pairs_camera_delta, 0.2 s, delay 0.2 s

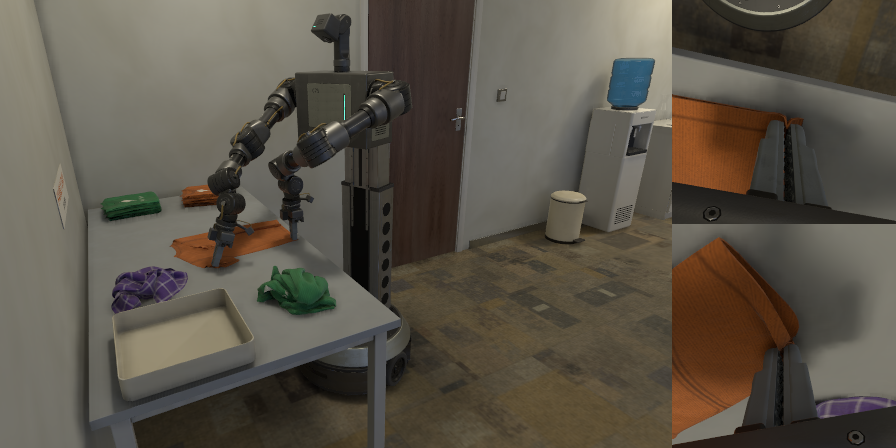R -406 129 1516, -29 94 16, 46 28 -84, 3. L -162 47 1728, 3 93 36, 45 31 -84, 3. Base. Camera 1454, -2 -93 -36

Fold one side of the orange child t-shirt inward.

R: position x=-15 y=-58 z=+4 rotation rx=-6.2 ry=+0.8 rz=-5.8 grip=+2 | L: position x=-4 y=-16 z=+1 rotation rx=-0.7 ry=+0.0 rz=+0.0 grip=+2 | base forward=+0 left=+0 turn_left=+0.0
